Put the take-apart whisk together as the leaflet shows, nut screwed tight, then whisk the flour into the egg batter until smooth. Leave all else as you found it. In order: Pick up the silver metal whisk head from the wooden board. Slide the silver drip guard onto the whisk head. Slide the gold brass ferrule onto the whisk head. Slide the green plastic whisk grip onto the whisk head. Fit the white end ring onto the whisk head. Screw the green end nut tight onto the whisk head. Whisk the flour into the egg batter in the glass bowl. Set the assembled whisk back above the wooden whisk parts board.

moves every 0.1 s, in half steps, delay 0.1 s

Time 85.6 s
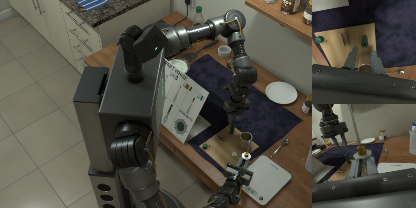C548 R590853496548501588588500452013e508837397 L585866555500600500595500530032e577758603

L502518499e500518496
Le501506497
L500500500
hold
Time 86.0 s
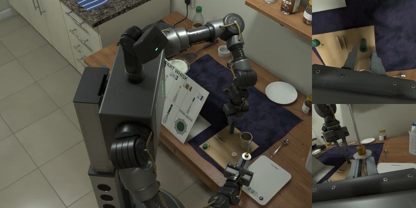C548 R590853496548501588588500452013e508837397 L585870556500600501596500530032e577764604

hold
L499508498
L497520499
L497532499498500501500
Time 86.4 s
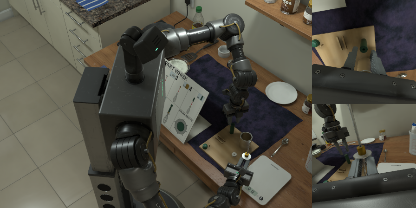C548 R591853496548501588588500452013e508837397 L585871556500600501595500530032e577765603

L498540501
L500536500
L500528500
L500514500
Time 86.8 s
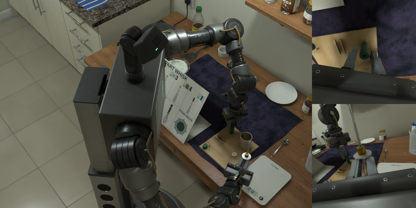C548 R591853496548501588588500452013e508837397 L585878556500600500595501530032e576770603

hold
hold
L500500500500500500468
hold
hold
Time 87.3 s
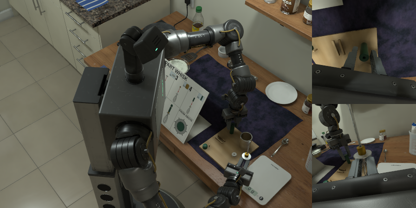C548 R591853496548501588588500452013e508837397 L585879556500600500596500530032e576771603

hold
hold
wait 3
L500486500
L500472500
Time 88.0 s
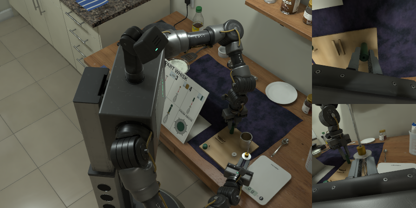C548 R591853496548501588588500452013e508837397 L585879556500600500596501530020e576771603

L500446500
L499426498e500446511
L500410489e504434500
L500404476e508432492
